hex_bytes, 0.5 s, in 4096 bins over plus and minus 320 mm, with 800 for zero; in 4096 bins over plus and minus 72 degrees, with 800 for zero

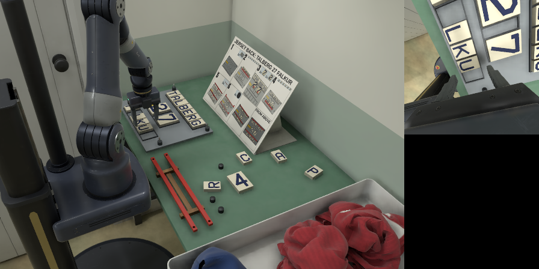R -212 854 1199, 0 100 1, 91 0 42, 72. Base. Camera 925, 0 61 79, 100 0 0

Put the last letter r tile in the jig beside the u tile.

54A8C17DA8068038CB58A800800800
